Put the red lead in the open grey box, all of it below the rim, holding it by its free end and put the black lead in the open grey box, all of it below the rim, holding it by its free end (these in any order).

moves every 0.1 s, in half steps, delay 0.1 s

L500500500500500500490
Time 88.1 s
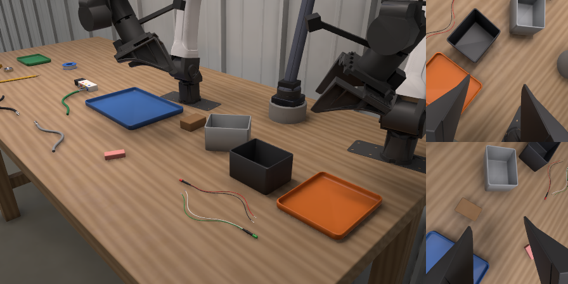C528 R476568467542584466499462407075 L547568415459589521535494594075

L494500491496504499500
L483500479490510498490
L464502458480524494500
L438504432465544488491
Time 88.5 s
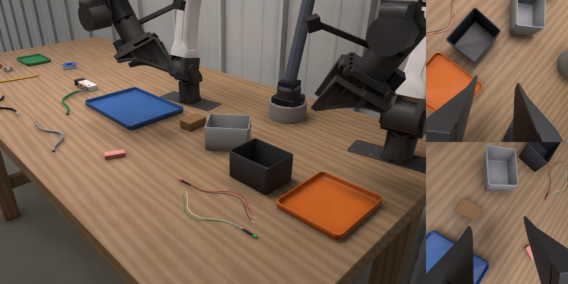C528 R476568467542584466499462407075 L547568415460589522535493593055

L415508412453564484500
L402518400443578480490
L399532396438586477500
L404544397436590473500
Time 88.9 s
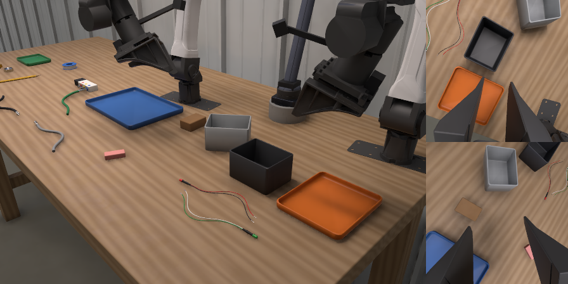C528 R476568467542584466499462407075 L535570405474595518558501581036

L412556400436592470500
L418564401437592468500
L430578408436592465500
L440590412437592464500
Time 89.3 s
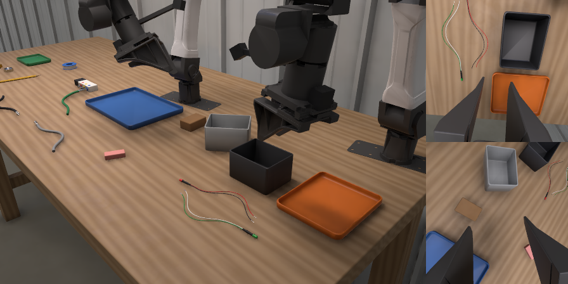C528 R476568467542584466499462407075 L521577393490599501586508550036

L459604423448578466500
L478616434462556474500
L491606443475534483500
L498586454
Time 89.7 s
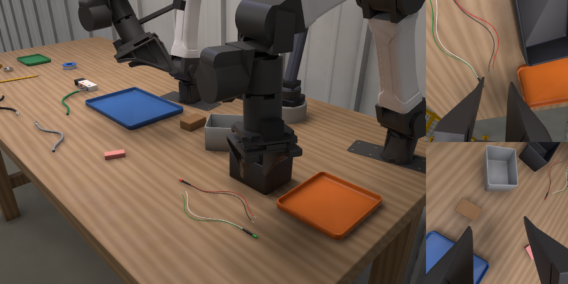C528 R476568467542584466499462407075 L515591385502598482598501518036

L501566471
hold
L500530483495504497500
hold
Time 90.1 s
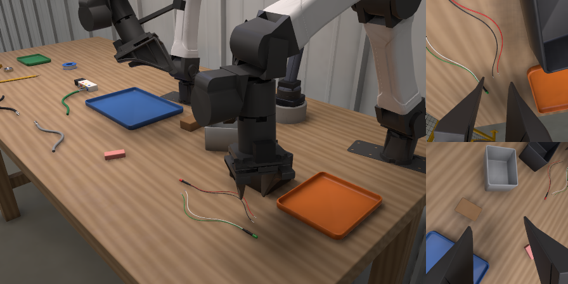C528 R476568467542584466499462407075 L514598382502598478599501513036

hold
L506530492
L505540496
L504552498499502494500
L506562499499502494500
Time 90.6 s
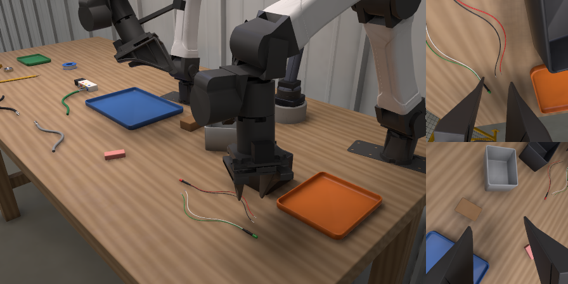C528 R476568467542584466499462407075 L514598382501597477599502513036

L506564499
L504560498
L502552494
L502548494497502498492
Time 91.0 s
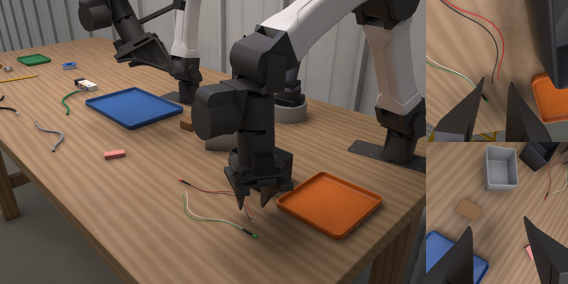C528 R476568467542584466499462407075 L514604383502598478599501512036

L502546494
L503546495498502496480
L505544496
L502546497499500494492
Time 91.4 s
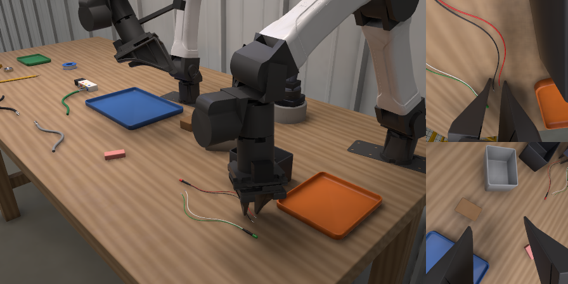C528 R476568467542584466499462407075 L514606382501597477599501512015

L502548497
L503548495499500494495
L502548494
hold
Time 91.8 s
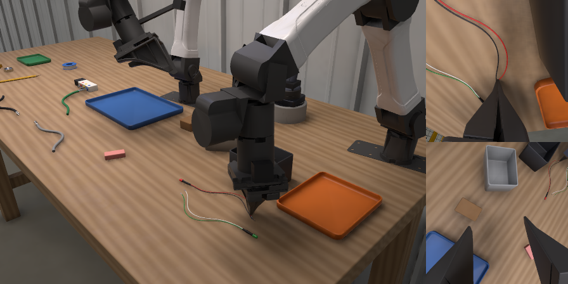C528 R476568467542584466499462407075 L514606382501597477599502512000

hold
L495522494493504500500
L489496492488510504500
L485462494477520506500
L481426496467530506500
L474396502458538508500
L471374507454542510500
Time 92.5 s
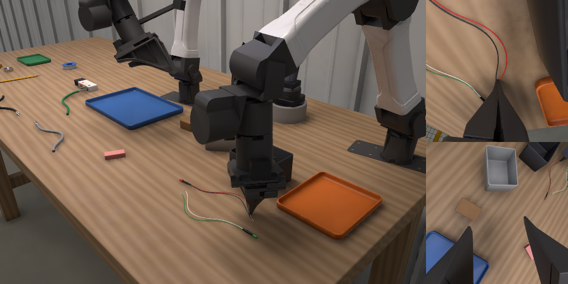C528 R476568467542584466499462407075 L514605382501597475600501509000

L474376506455540508500
L479392502461534504500
L485418497469524503500
hold
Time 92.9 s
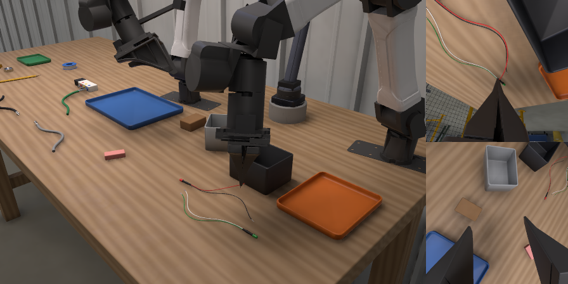C528 R476568467542584466499462407075 L509591386490590458599505488000

hold
hold
L500466493492504502500
hold
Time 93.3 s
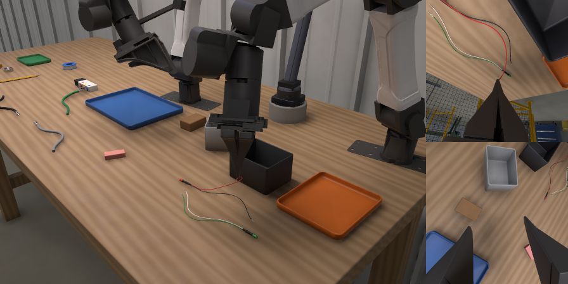C528 R476568467542584466499462407075 L508588386489588454598503483000

L502470494494502501500
L505476493499498502500
L512496494506492499500
L517524497518486495500
L521548498526476494500
L526566494537466492500
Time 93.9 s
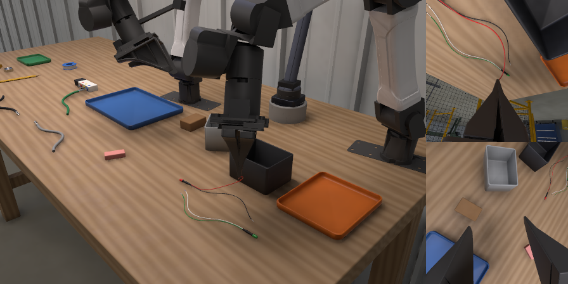C528 R476568467542584466499462407075 L509588385490588454599502484000

L528580495543460491500
L525578495543458491500
L516562499538462495500
L505544503533468498500
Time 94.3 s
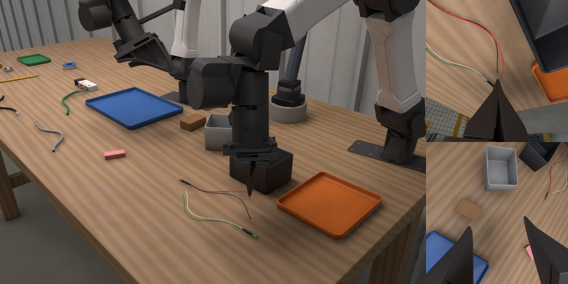C528 R476568467542584466499462407075 L514598383501594467600499499000

L498530506524476500510
L494518508518484503508
L494512508512490501500
hold
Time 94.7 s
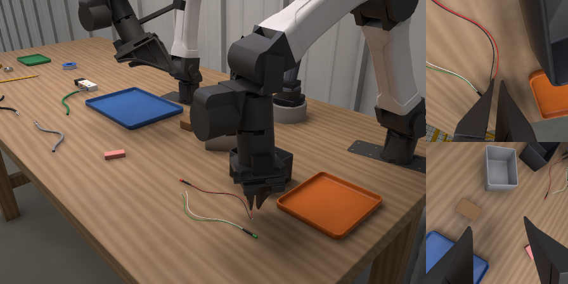C528 R476568467542584466499462407075 L516603382505597478599497511006

L495506504
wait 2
L497490505
L497476505504496501532
L494462505503498502500
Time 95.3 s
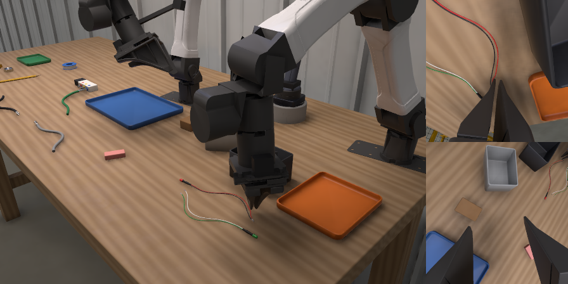C528 R476568467542584466499462407075 L515603383505598479599498512006

L491456503503498507500
L491460503
hold
hold
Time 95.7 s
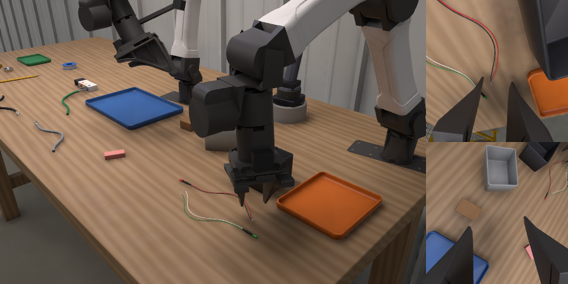C528 R476568467542584466499462407075 L515601383505598479599497512038

L492470502
hold
hold
L476488486498498513500
L465504473496500517500
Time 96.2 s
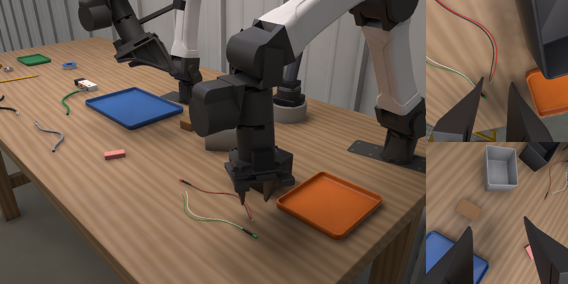C528 R476568467542584466499462407075 L516601383505598480599497512038

L467522470497500518500
L472536471500500517500
L483544479502502511500
L494552491
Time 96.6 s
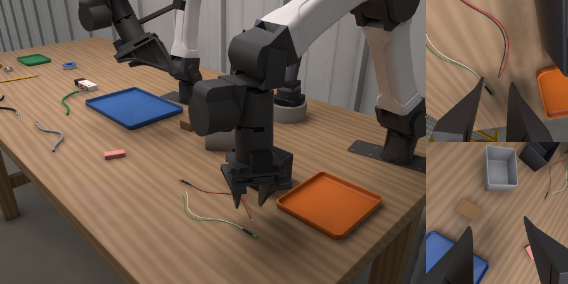C528 R476568467542584466499462407075 L512601380499597478599504513038

L502554501
L501554506506504499488
L501550506
L501548506506502499488
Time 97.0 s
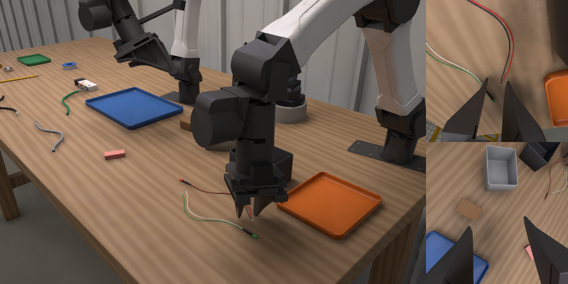C528 R476568467542584466499462407075 L512605379498598478599505513026

L499544504
L499542504506502499493
L501544506
L493542503503502502500
